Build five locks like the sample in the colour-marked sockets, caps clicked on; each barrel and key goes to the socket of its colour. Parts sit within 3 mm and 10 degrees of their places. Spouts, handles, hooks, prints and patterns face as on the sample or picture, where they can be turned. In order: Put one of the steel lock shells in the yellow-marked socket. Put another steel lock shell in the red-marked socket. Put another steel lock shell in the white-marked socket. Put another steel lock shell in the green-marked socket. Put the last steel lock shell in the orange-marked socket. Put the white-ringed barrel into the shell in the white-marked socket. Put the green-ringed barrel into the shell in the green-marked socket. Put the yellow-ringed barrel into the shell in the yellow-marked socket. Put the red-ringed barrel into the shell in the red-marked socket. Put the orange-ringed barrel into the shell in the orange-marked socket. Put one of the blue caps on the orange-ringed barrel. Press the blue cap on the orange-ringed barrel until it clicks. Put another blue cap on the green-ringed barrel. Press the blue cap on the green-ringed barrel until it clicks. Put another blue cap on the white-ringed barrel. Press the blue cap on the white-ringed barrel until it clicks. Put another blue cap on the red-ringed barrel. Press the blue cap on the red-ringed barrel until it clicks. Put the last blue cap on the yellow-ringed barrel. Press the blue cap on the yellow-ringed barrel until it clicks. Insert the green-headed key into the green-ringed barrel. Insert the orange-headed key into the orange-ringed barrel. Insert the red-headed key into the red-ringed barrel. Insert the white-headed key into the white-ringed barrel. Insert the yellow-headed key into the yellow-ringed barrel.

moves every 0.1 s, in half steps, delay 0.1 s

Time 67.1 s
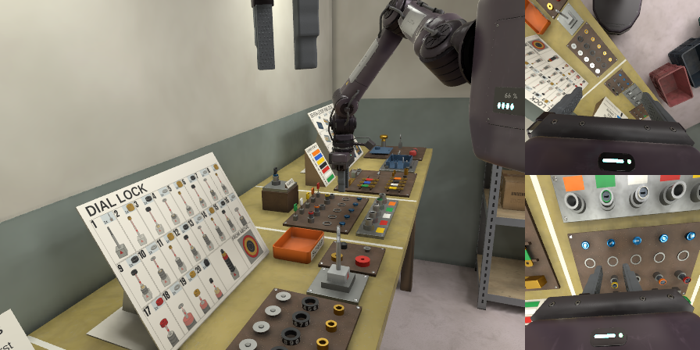C516 R556605559500600500457500410036e590479519 L506503361500600500531500405110e583442343

R460510519502500502500
R481510510
R494506503
R500500500
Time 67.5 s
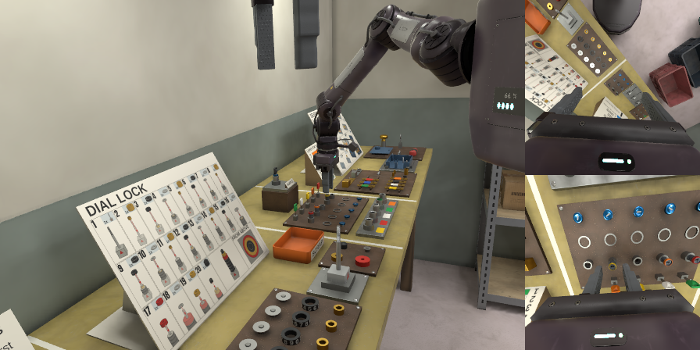C516 R548607562500600500457500410036e586484520 L506503361500600500531500405110e583442343

hold
hold
R502510500
R502518500
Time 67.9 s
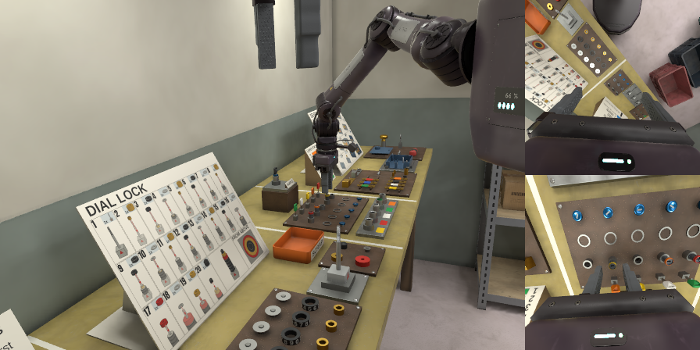C516 R548608563500600500457500410036e585484520 L506503361500600500531500405110e583442343

R504516498
R504510500
R502504498
hold
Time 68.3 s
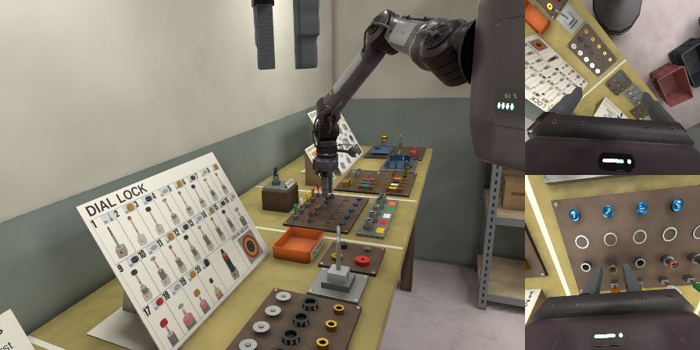C516 R548611563500600500457500410036e584486521 L506503361500600500531500405110e583442343

hold
R504498500500500500464
hold
hold
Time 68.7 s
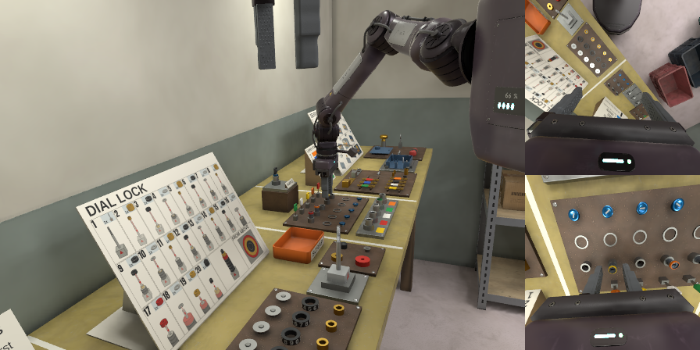C516 R548612563500600500457500410036e584486521 L506503361500600500531500405110e583442343

hold
hold
hold
R502494498
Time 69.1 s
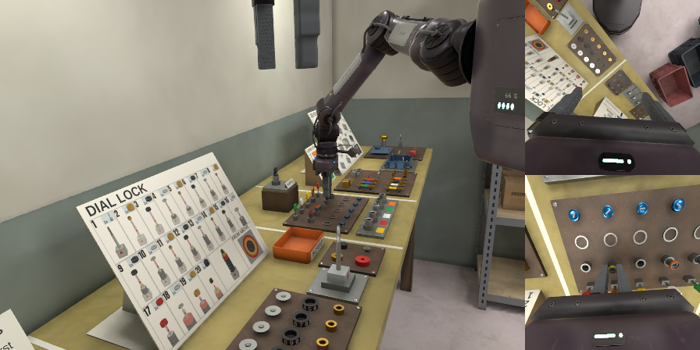C516 R548612563500600500457500410014e584486521 L506503361500600500531500405110e583442343

R502474498
R503452496
R510444479
R517446458
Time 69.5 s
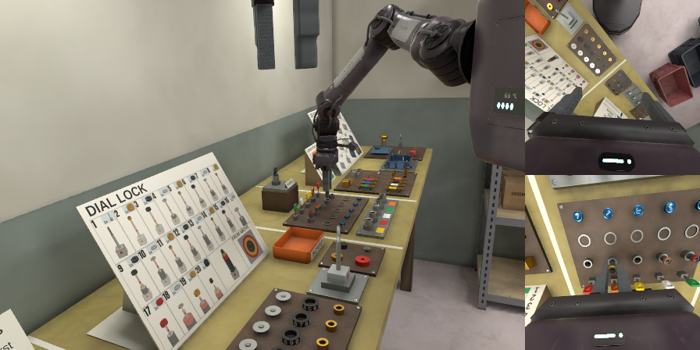C516 R549603561500600500457500410014e589480520 L506503361500600500531500405110e583442343

R524462433
R532480414
R535492405
R535498405
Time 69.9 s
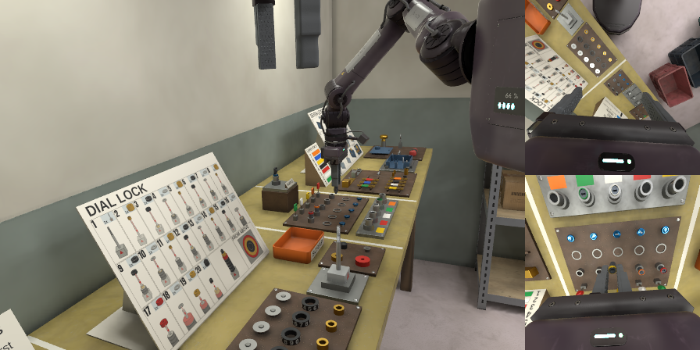C516 R555598543500600501457501410014e598471516 L506503361500600500531500405110e583442343

R535500405
R535500405
R537500405
R535500407
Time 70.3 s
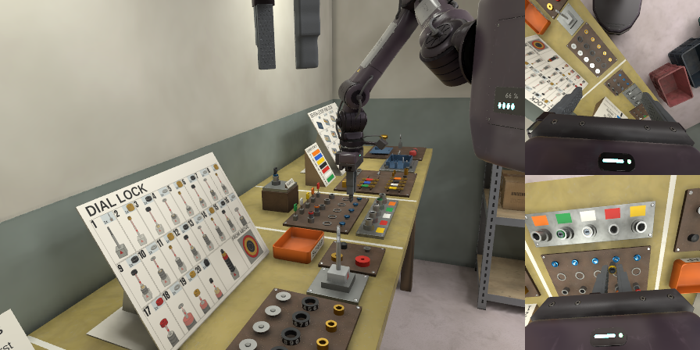C516 R563598523500600501457501410014e605466513 L506503361500600500531500405110e583442343

R530502416
R526506430
R519510453
R511512474
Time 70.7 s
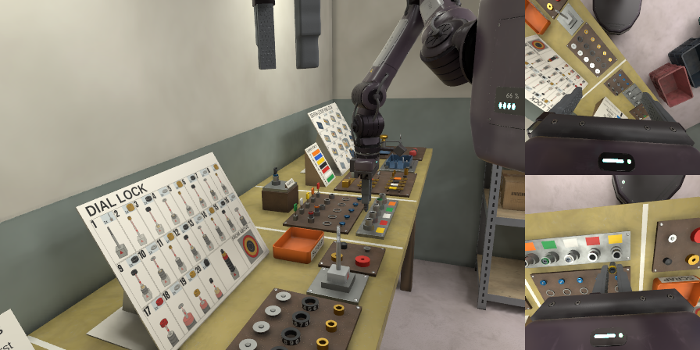C516 R568600507500600501457500410014e606465512 L506503361500600500531500405110e583442344

R507506489
R503500496
hold
hold
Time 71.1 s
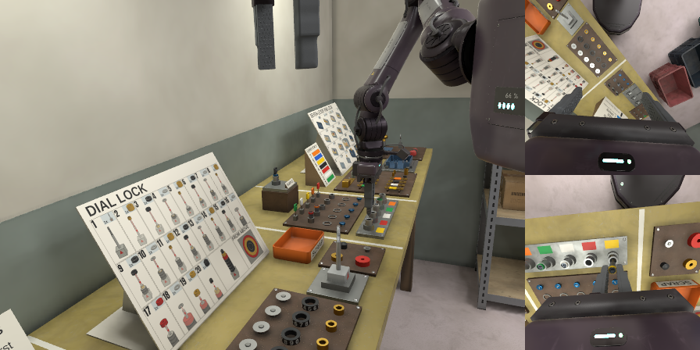C516 R569601506500600500457500410014e606466513 L506503361500600500531500405110e583442344

R502510498
R502524496e488524514
R502534498e484530518
R502536500
